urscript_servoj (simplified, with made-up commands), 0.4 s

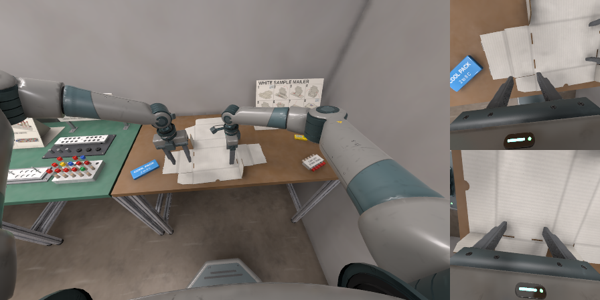R joints 79 18 -98 76 83 -77 -34, 672 -72 15, 0 0 -100, 100 6 0, 100. L joints 103 33 -124 104 95 -56 70, 592 170 83, 2 -8 -100, 6 -99 9, 64. Torso joints 802. Base. Head -4 47. Camera 129 -5 646, 67 -5 -74, -7 -100 0
right: servoj([1.3866, 0.3067, -1.7159, 1.3254, 1.4450, -1.3356, -0.5867])
right: rq_move(56)
left: servoj([1.7927, 0.5774, -2.1707, 1.8169, 1.6627, -0.9803, 1.2174])
left: rq_move(127)
set_torso([0.802])
set_base([0.000, 0.000, 0.0000])
set_head([-0.0696, 0.8282])

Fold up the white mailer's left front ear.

right: servoj([1.3594, 0.2994, -1.7269, 1.3046, 1.4284, -1.3078, -0.5924])
left: servoj([1.6905, 0.6238, -2.1816, 1.9239, 1.4892, -0.9451, 1.3485])
